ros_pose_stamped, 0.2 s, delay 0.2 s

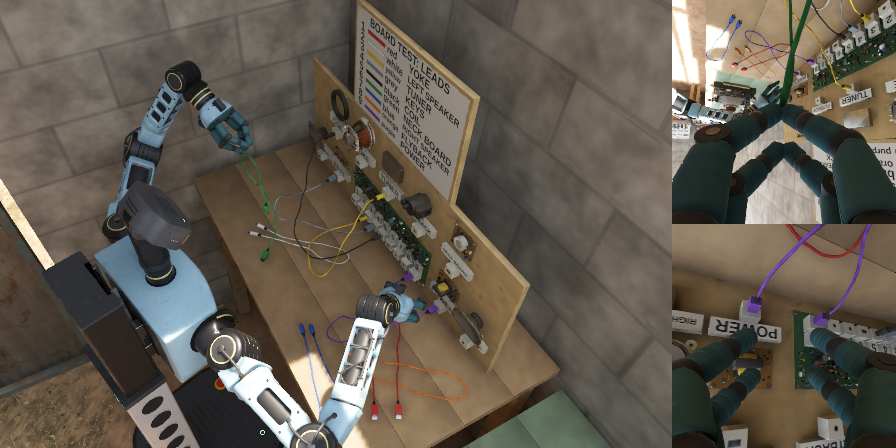R 496 -368 158, 71 13 -69, -18 98 0, 39, tips 19 -28 131, 19 28 131, -19 28 131, -19 -28 131. L 405 146 403, 17 -78 -61, 98 21 0, 0, tips 18 4 132, 19 -8 132, -19 -6 133, -19 5 133. Base. Camera -159 -811 1318, 45 49 -75, 73 -68 0
right_pose: {position: {x: 0.4963, y: -0.3682, z: 0.1577}, orientation: {x: -0.080, y: 0.917, z: 0.037, w: 0.389}}
right_gripper: {position: 0.0394}
right_thumb: {thumb_x: 0.0188, thumb_y: -0.0278, thumb_z: 0.1305}
right_index: {index_x: 0.0186, index_y: 0.0278, index_z: 0.1310}
right_middle: {middle_x: -0.0186, middle_y: 0.0280, middle_z: 0.1309}
right_ring: {ring_x: -0.0186, ring_y: -0.0281, ring_z: 0.1309}
left_pose: {position: {x: 0.4048, y: 0.1458, z: 0.4032}, orientation: {x: 0.565, y: 0.696, z: -0.278, w: 0.345}}
left_gripper: {position: 0.0000}
left_thumb: {thumb_x: 0.0182, thumb_y: 0.0044, thumb_z: 0.1317}
left_index: {index_x: 0.0186, index_y: -0.0082, index_z: 0.1323}
left_middle: {middle_x: -0.0186, middle_y: -0.0055, middle_z: 0.1332}
left_ring: {ring_x: -0.0186, ring_y: 0.0053, ring_z: 0.1332}
base: {forward: 0.0000, left: 0.0000, turn_left: 0.000}

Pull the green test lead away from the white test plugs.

right_pose: {position: {x: 0.4963, y: -0.3681, z: 0.1577}, orientation: {x: -0.080, y: 0.917, z: 0.037, w: 0.389}}
right_gripper: {position: 0.0396}
right_thumb: {thumb_x: 0.0188, thumb_y: -0.0276, thumb_z: 0.1304}
right_index: {index_x: 0.0186, index_y: 0.0283, index_z: 0.1309}
right_middle: {middle_x: -0.0186, middle_y: 0.0278, middle_z: 0.1310}
right_ring: {ring_x: -0.0186, ring_y: -0.0276, ring_z: 0.1309}
left_pose: {position: {x: 0.3984, y: 0.1260, z: 0.4130}, orientation: {x: 0.559, y: 0.690, z: -0.291, w: 0.357}}
left_thumb: {thumb_x: 0.0182, thumb_y: -0.0027, thumb_z: 0.1287}
left_index: {index_x: 0.0186, index_y: 0.0030, index_z: 0.1273}
left_middle: {middle_x: -0.0186, middle_y: 0.0076, middle_z: 0.1272}
left_ring: {ring_x: -0.0186, ring_y: -0.0079, ring_z: 0.1272}
